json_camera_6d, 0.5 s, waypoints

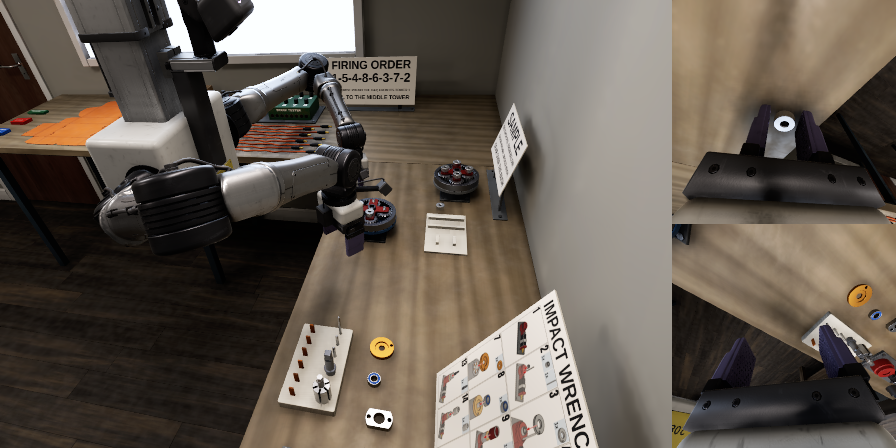R 14 28 859, 8 79 61, 54 48 -69, 79. L 58 -125 1315, 8 79 61, -99 14 -5, 33. Base. Camera 727, -8 -79 -61
{"right": {"position": [0.014, 0.028, 0.859], "rotation": [0.838, -0.384, 0.387, 0.540, 0.484, -0.689], "gripper": 0.079}, "left": {"position": [0.058, -0.125, 1.315], "rotation": [0.127, 0.595, -0.794, -0.988, 0.143, -0.051], "gripper": 0.033}, "base": [0.000, 0.000, 0.000]}

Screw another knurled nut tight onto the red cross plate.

{"right": {"position": [0.014, 0.028, 0.859], "rotation": [0.838, -0.384, 0.387, 0.540, 0.484, -0.689], "gripper": 0.079}, "left": {"position": [0.058, -0.125, 1.315], "rotation": [0.127, 0.594, -0.794, -0.988, 0.143, -0.051], "gripper": 0.013}, "base": [0.000, 0.000, 0.000]}
